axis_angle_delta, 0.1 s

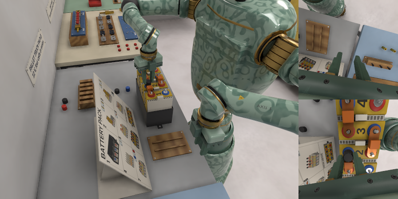R 373 -96 201, 1 0 -100, -100 -3 -1, 25. L 365 301 216, 0 0 -100, 17 99 0, 32. Base. Camera 675 588 772, -30 -67 -68, -91 40 1

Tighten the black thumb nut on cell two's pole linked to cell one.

right position: -0.1 0.0 0.0; rotation: -0.05 -0.04 -1.00 0.8; gripper: 0.0
left position: 0.0 0.0 0.0
base: 0.0 0.0 0.0
